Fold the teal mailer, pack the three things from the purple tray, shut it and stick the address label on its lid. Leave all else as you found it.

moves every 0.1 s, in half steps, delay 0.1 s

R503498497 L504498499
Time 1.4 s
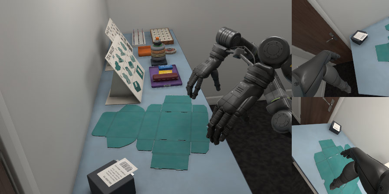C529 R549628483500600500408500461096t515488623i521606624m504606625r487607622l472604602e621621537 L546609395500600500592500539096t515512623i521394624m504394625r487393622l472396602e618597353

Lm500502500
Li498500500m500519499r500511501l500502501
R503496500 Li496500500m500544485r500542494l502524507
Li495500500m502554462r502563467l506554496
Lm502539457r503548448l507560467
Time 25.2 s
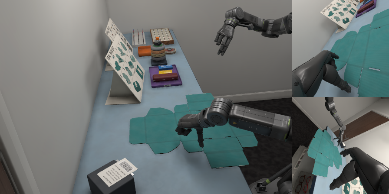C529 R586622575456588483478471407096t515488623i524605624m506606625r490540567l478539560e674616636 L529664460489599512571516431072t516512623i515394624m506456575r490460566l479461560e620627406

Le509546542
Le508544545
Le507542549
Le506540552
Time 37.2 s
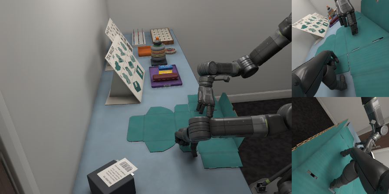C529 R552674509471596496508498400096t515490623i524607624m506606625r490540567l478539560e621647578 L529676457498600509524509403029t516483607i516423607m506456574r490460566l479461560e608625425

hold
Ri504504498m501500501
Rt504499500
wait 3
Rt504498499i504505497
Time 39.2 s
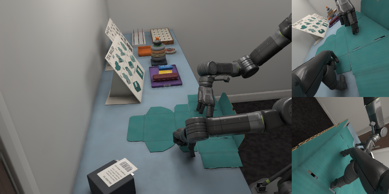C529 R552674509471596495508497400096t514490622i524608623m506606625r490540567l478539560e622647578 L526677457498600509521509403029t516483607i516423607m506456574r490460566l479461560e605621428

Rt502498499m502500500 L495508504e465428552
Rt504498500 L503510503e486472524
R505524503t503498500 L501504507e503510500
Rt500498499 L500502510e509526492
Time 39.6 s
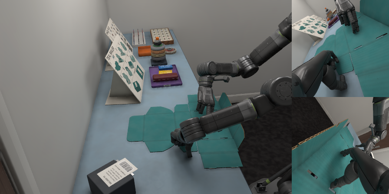C529 R552674509471596495508497400096t515490622i525608623m506607625r490540567l478539560e621647578 L525678459498600509518509402029t516483607i516423607m506456574r490460566l479461560e598609438

Rt504497499m502500501 L502502512e508522494
Rt503498499 L500496510e508518491
Rt502498500i502504498 L499488506
Rt503498499m501500501 L501476507
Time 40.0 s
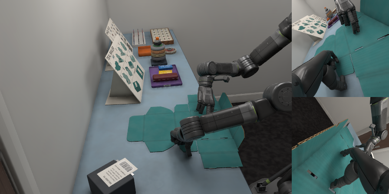C529 R552674509471596495508497400096t515490622i525608623m507607625r490540567l478539560e622646578 L525678460498600509518509402029t516484607i516423607m506456574r490460566l479461560e600612436

Rt499499500 L502466509
Rt504499500 L501460514
L501456523
Rt504500500i501504497 L501454536
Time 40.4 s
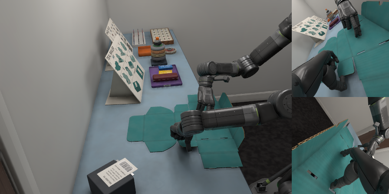C529 R552674509471596495508497400096t515489622i524608623m506606625r490540567l478539560e622647578 L525671461498600509518509402030t516484607i516423607m506456574r490460566l479461560e602616432

Rt503500500 L501456546
Rt504500500 L503466560t500498499
Rt503500500 L503480570
L504498577
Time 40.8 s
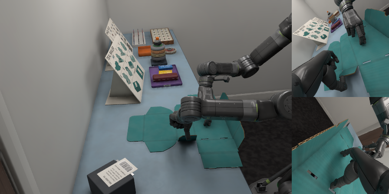C529 R552674509471596495508497400096t515489622i524608623m506606625r490540567l478539560e622647578 L525662469498600509519509402030t516484607i516423607m506456574r490460566l479461560e602617432

Rt502500500 L502516578t500498500
Rt500501500 L500532570
Rt504500500 L500530562
Rt503499500m502500501 L502540547t501500500
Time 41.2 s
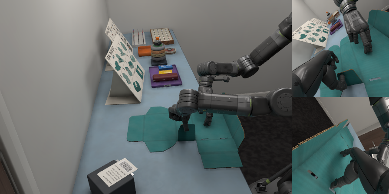C529 R552674509471596495508497400096t514490622i524608623m506607625r490540567l478539560e622647578 L525666485499600509518509402028t516483607i516423607m506456574r490460566l479461560e602619440

Rt504499500 L502544534t501500500
L501542523
Rt500499500m503500501 L500538516t500501500
Rt504498500 L501524507
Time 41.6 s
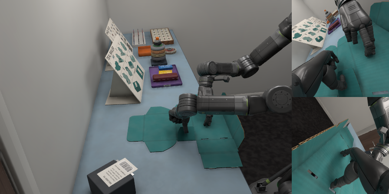C529 R552674509471596495508497400096t514490622i524608623m506607625r490540567l478539560e622647578 L526674490498600509518509402028t516483607i516423607m506456574r490460566l479461560e602620445

Rt503498500m503499501
Rt504498499
hold
Rt502499499m503500500 Lt500501500
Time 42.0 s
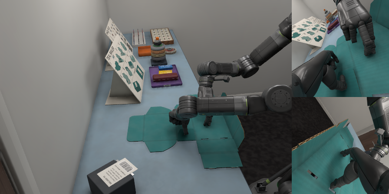C529 R552674509471596495508497400096t515490622i524608623m506606626r490540567l478539560e622647578 L526675491498600509519509402028t516483607i516423607m506456574r490460566l479461560e602620447

Rt504498500 L500492490t500495500i500505501
Rt503498499i502503498 L499472470
L498456450498502501500t501496500i501505500
Rm502499501 L499454442495502504500t501498500i501505500
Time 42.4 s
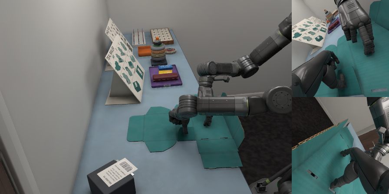C529 R552674509471596495508497400096t515490622i524608623m506607625r490540567l478539560e621647578 L525671486498600509518509402021t516479606i517428608m506456574r490460566l479461560e602620442

Rt502497500i501503498 L499464442491504505500i501505500
Rt504497500 L497478443485504507500t500499500i500505500
Rt503497500i501504498 L498488453485504507500t500497500i500505500
Rt501497499 L498496473t500496500i500505500
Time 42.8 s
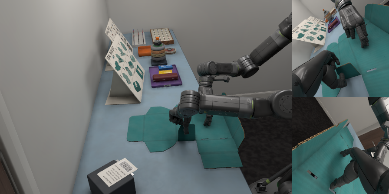C529 R552674509471596495508497400096t514489622i524608623m506606625r490540567l478539560e622647578 L525666475493600501516502401016t517476607i517434608m506456574r490460566l479461560e603620435

Rt504497499 Lt501496500i501505500
Rt502497499 Lt501496500i501505500
Rt503497499 Lt501496500i501505500
Rm503500500 Lt500496500i500505500
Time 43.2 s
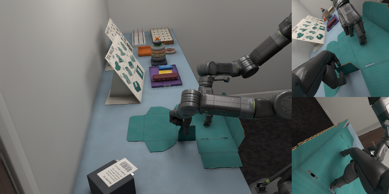C529 R552674509471596495508497400096t514489622i524608623m506606625r490540567l478539560e622647578 L524665473493600500515501401009t518472607i518440608m506456573r490460566l479461560e603620435

Rt503496499 L500502500t500496500i500505500
Lt500496500i501505500
Lt500496500i501505500
Lt500496499i501504499
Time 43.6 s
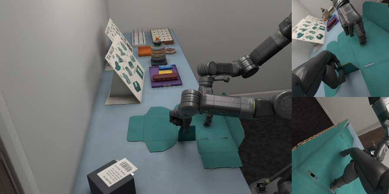C529 R552674509471596495508497400096t514488622i524608623m506606625r490540567l478539560e621647578 L524665473493600500515501401001t518467607i519446608m506457573r490460566l479461560e603620435

Rt504496499m503501501 Lt500496499i500503499
Rt503496499 Lt500496500i500501500
Lt500501500
Rt504496498 L501500502t501494496i502508495m500500499r500500498l500500498
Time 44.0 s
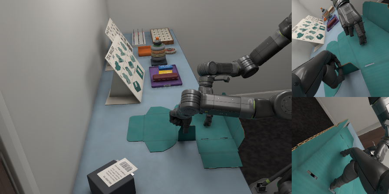C529 R552674509471596495508497400096t515488623i524608623m506606625r490540567l478539560e621647578 L524665473493600500515501401000t518463607i519448608m506456573r490460566l479461560e603620435

Rt506495498 L516492500498500504500t502485490i503516488m500500497r500500497l501500497e516518472
Rt505495498i501505497 L531482500498500510500t503479485i503520483m500500497r500500497e532538448
Rt504495498i501505497 L548478499499500514500i501518484m500500497r500500497l501499497
Rt502496498m502502500 L555480501499500514500t505477484i504521482m500500497r500500497
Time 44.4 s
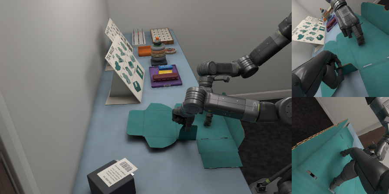C529 R552674509471596495508497400096t516488622i524608623m507606625r490540567l478539560e621647578 L528664473488599498515500401000t516463606i520449608m506456570r490460563l479461557e605623430

L558486501499498514500m500500497r500500497l500500498
Rm500501501 L558492504499496514500m500500497r500500497l500500498
Rt503498500i499503498 L558504504497492513500
Rm499500501 L558514507498490510500m500500497r500499497l500499498
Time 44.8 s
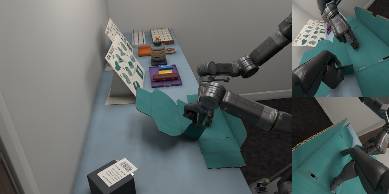C529 R553674509471596494509497400096t515486622i525609623m508607625r490540567l478539560e622647578 L539661473476597496518501402000t515462606i519449609m506456566r491460559l479460554e617634417

Rt503499500i499503498 L553526508498486507500
Rt504499499i500503498 L549534509498482504500
Ri500502498 L538540508500482497500t506478485m500499498r499499499l500499498
Rt504498498m500500501 L528542508503488487500
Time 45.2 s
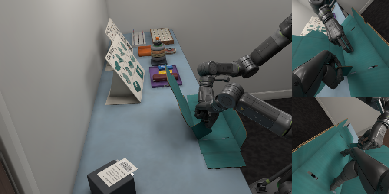C529 R553674509471596494509497400096t514487621i524609623m507607625r490540567l478539560e622647578 L548663474472596493527501404000t516462605i519449609m506456564r491459557l479459552e624639413

Rt504497498 L514540504505492481500
Rt504498499 L507536502505498478500t505478486i506522480r500499499
Ri501502499 L502534499505500478500
Rm501499501 L502538499505500478500
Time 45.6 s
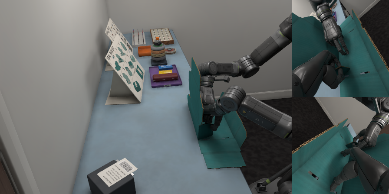C529 R553674509471596494509496400096t515485620i523609623m506607625r490540567l478539560e622647578 L552667476484599496532502405000t518463605i519449609m506455562r490458556l478458551e626641414

Ri502501499 L503540500503500482500
hold
hold
R499496498507510496500m501499502 L503534497
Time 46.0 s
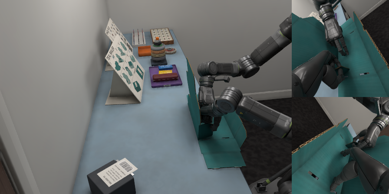C529 R553674509471596494509496400096t515485620i523609623m506607625r490540567l478539560e622647578 L552668476488599498532502405000t518463605i519449608m506454561r490458556l478458550e625641415

R502472499506520495500m501498502 L502530496
R510458510501526489500t502500501
R519456526493524479500t498502503i500501500m500500499 L502528496
R530466540490522472500t498503503i499500500e515504519
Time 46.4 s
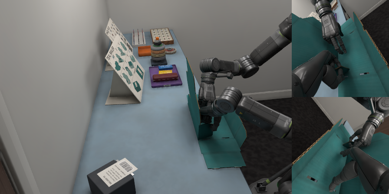C529 R555669510476597498496497400096t518485621i525606624m507605627r490540567l478539560e622647579 L552667476488599498531502405000t518463605i519449608m507454561r490458556l478458550e625641415

R531472550487522469500
R521482570488520476500t499501500
R509492593492518484500
R500496611492516491500
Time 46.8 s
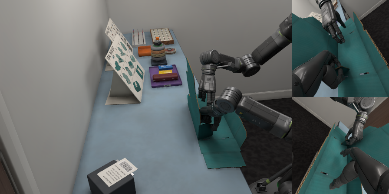C529 R561664524493599492480490403096t515488623i524606624m507606626r490540567l478539560e628648587 L552667476488599498531502405000t518463605i519449608m507454561r490458556l478458550e625640415

R497498619495516494500
R494498622495516497500
R491498618495516497500
R469500608
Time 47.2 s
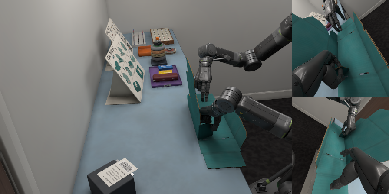C529 R561664548495599488469487406096t515488623i524606624m507606626r490540567l478539560e635646600 L552667476488599498532502405000t518463605i519449608m507454561r490458556l478458550e625640415

R446502591499506498500
R421502562
R416504533
R421502498
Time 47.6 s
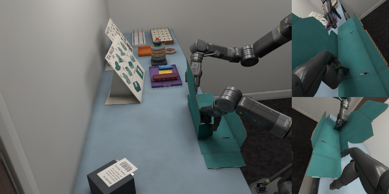C529 R548664561495599487466486407096t515488623i524606624m507606626r490540567l478539560e628640601 L552667476488599498532502405000t518463605i519449608m507454561r490458556l478458550e625640415

R434500476
R471498459500504500500
R507498455500508500500
R542500463500512500500
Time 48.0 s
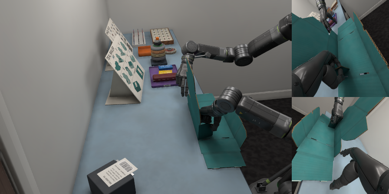C529 R542664556495599487464486408096t515488623i524606624m507606626r490540567l478539560e622639596 L552667476488599498531502405000t518463605i519449608m507454561r490458556l478458550e625640415

R558500473501514502500e556540511
R563500476502518499500
R560500469503524497500i501500500
R554498461505524496500
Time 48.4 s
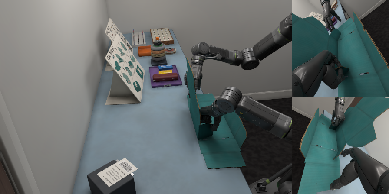C529 R553664551494599489452487413096t515488623i523606624m507606626r490540567l478539560e633646598 L552667476488599498532502405000t518463605i519449608m507454561r490458556l478458550e625640415

R544498456505520496500 L502526496
R526500466503514497500i502499500 L499514496
R515502477502508499500 L499502496
R507500484500504500500i502501500 L497500497
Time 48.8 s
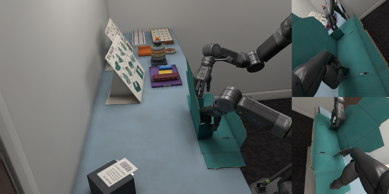C529 R559664544494599492443490419096t515488623i524604624m507606626r490540567l478539560e638649598 L552667476489599497531501405000t517463605i519449609m507455562r490458556l478458551e625640415

R508500481500504500500 L497500497
R510498474500506500500i501501499
R510498474500508500500 L500504497
R508498481 L502510499
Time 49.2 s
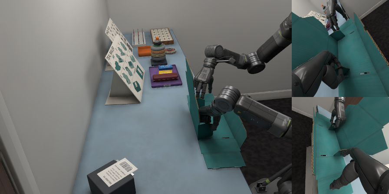C529 R561664540494599492439490421096t515488623i524602625m507606626r490540567l478539560e639651596 L551667475491600497531501405000t517463606i519449609m506455562r490458556l478458551e624639415

Ri501505498 L502518499
R500498497 L503526497
R500494500i501507497 L503530497
R498478510497504503500i501508497 L502530496
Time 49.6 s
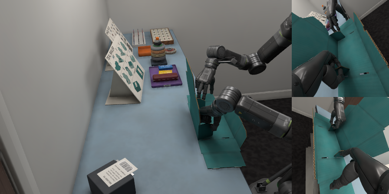C529 R561664539494599492439490422096t515488623i524602626m507606626r490540567l478539560e639651595 L552667476489599498531502405000t517463605i519449609m507455561r490458556l478458551e625640415

R498456520495506504500i501509497
R511440504491506508500i500505498
R526436478488504510500i499501500
R543440454485500513500i499499501
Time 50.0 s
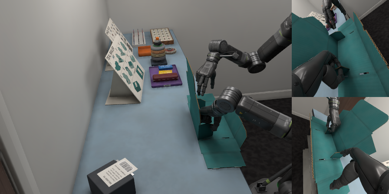C529 R563655540489599488437484424096t515488623i524607624m507606626r490540567l478539560e639650597 L552667476489599498531502405000t517463605i519449608m507454561r490458556l478458550e625640415

R555448447485498513500e526522484
R571468444485496510500e540528483
R577486449489494506500e548526486
R554496468493494504500
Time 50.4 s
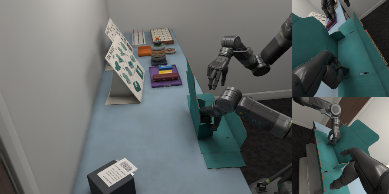C529 R577646529481596477440470426096t515488623i524605625m507606626r490540567l478539560e647655594 L552667476489599498531502405000t517463605i519449608m507454561r490458556l478458551e625640415

R521500485
hold
R494502499502500499500
hold
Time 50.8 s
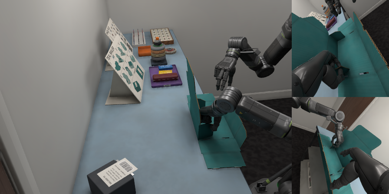C529 R580646527481595476441469425096t515488623i524605625m507606626r490540567l478539560e649656594 L552667476489599498531502405000t517463605i519449608m507454561r490458556l478458551e625640415

hold
hold
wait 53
R496538501497498503500
R494578502494494505500 L502528496
